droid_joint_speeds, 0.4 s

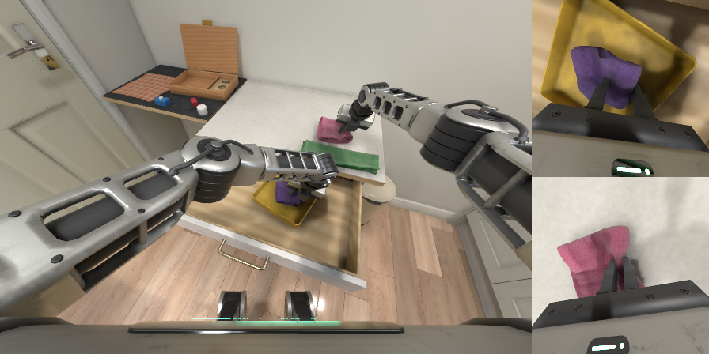R joints 76 20 -90 25 84 -51 25, 696 -309 133, 43 -3 -90, -29 -95 -11, 11. L joints 70 -23 -116 42 -107 69 57, 456 -110 34, 23 16 -96, -30 -93 -23, 40. Torso joints 378. Base. Head 0 52. Camera 114 0 573, 62 0 -79, 0 -100 0

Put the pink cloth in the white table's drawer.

[0.00, 0.00, 0.00, 0.00, 0.00, 0.00, 0.00, 0.95, 0.02, -0.02, 0.00, -0.01, 0.01, 0.04, 0.00, 0.63, 0.000, 0.000, 0.000, 0.000, 0.00, 0.00]
